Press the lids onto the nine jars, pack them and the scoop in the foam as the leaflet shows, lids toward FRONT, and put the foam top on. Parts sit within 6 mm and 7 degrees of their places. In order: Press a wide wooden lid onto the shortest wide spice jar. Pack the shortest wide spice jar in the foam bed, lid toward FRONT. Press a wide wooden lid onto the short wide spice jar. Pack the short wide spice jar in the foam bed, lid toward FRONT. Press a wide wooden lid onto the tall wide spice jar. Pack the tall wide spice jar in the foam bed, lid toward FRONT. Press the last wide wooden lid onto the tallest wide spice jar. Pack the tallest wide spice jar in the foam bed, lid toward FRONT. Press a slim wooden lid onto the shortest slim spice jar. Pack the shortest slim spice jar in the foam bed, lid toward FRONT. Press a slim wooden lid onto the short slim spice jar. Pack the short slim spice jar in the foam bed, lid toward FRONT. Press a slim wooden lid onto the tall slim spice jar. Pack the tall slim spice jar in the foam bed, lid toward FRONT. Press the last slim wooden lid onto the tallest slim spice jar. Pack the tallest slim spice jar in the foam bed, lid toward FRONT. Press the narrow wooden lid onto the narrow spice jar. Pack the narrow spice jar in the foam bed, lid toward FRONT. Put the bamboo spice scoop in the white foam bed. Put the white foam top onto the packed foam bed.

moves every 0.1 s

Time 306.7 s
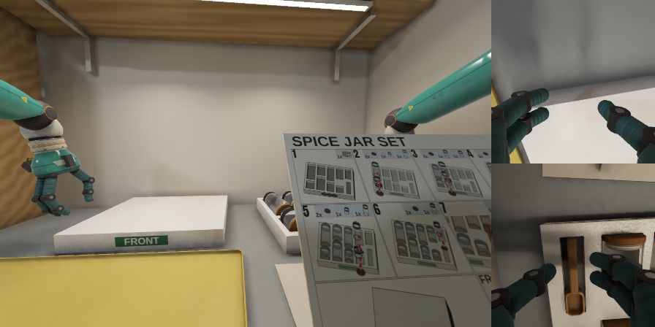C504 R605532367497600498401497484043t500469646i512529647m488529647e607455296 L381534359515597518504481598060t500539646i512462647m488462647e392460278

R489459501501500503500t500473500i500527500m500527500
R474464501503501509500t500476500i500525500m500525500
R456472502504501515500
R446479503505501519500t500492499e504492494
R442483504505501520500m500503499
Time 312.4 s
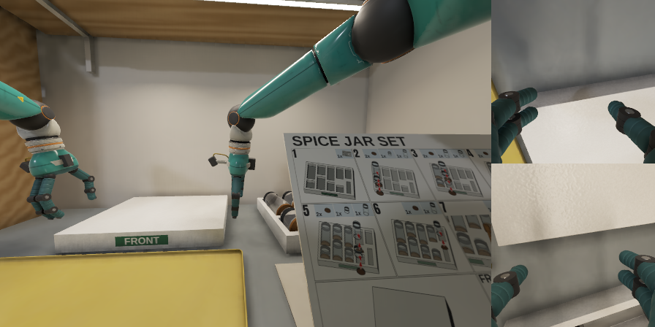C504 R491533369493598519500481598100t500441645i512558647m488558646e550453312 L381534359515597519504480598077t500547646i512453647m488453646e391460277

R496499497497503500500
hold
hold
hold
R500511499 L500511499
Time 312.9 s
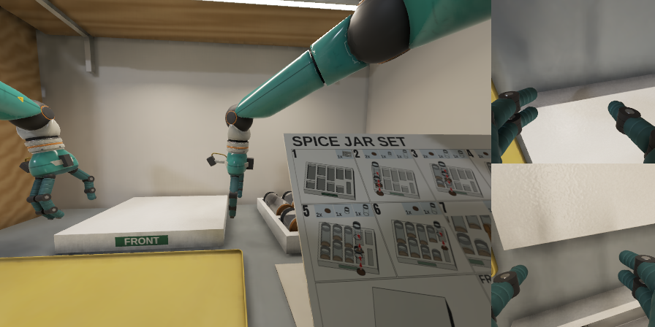C504 R490534368494598517502483599100t500441645i512558647m488558646e549454312 L381534359515597519504480598077t500547646i512453647m488453646e391461277

R500522498 L500522498500500499500
R499531498 L500530498
R499531499 L500531498
R496525498 L504526498
R493516499 L507516499
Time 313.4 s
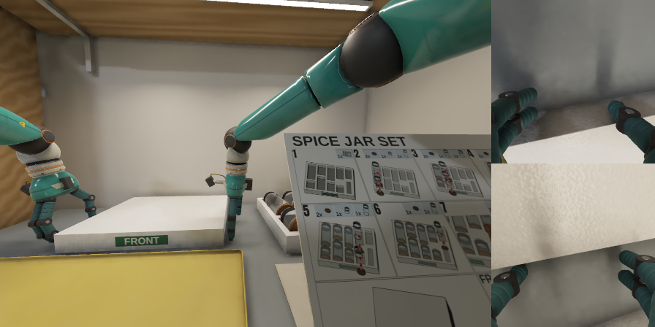C504 R489548367494598517502483599100t500441645i512558647m488558646e547462313 L382549358516597519504480598077t500547646i512453647m488453646e391468278

R492507499 L508507500
R492502499 L508502500
R492501500 L507500501
R492501499 L507500501499500500500t500501499
R493501499500500501500
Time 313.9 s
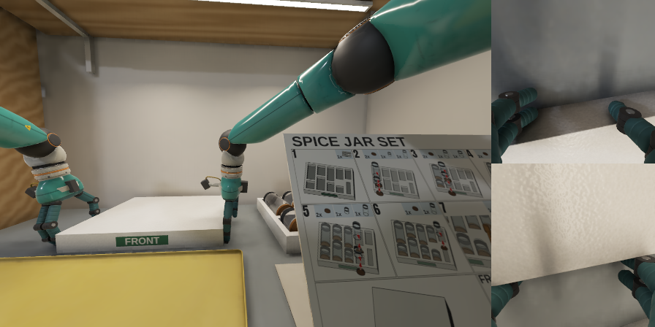C504 R486549367494598517501484599100t500440645i512558647m488558646e543465312 L385550358515597518503481598078t500548646i512453647m488453646e391468278

L506500501500501499500
Rt500501501i500500499
L505499500
hold
hold
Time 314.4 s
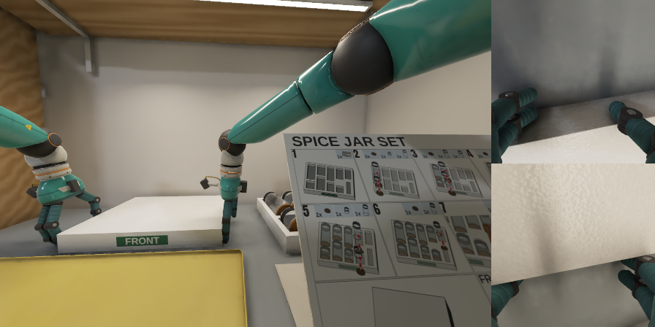C504 R485549367494599516501484599100t500441646i512558646m488558646e543465312 L385550358515597518503481598078t500548645i512453647m488453646e391468278

R496501500i500501500 L504500501
R496500500e495496499 L504498501t500500501
R495493500 L505491501
R496483500 L506482500
R501475499 L511475499
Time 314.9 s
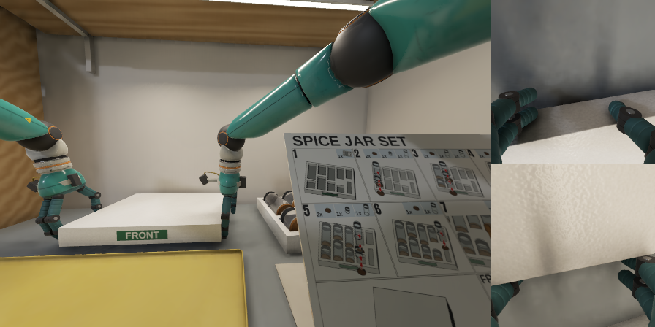C504 R485545367494598516501484599100t500441646i512558646m488558646e543462312 L387545358515597518503481598078t500548646i512453647m488453646e391465277

R508471498501500501500 L519472497500500499500
R518469496 L530470494
R528468494500499501500i500500501 L539469492m500499501e500465493
R534469493t500501500 L546470491
R537471493e538472493 L549472491500500500500
